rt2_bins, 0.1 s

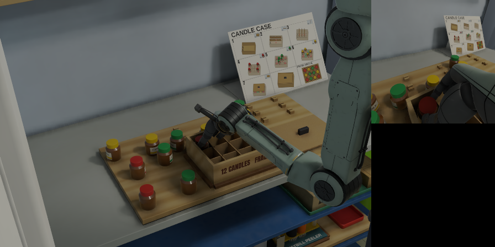R 605 -47 921, 48 24 -84, 43 -90 -1, 20, tips 20 29 149, 20 81 150, 8 54 76, -14 51 68. Base. Camera -394 895 1860, 64 -55 -54, -68 -74 -5

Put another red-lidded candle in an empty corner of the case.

0 128 128 128 128 128 128 210 127 124 129 127 132 129 128 128 128 128 127 128 128 128 128
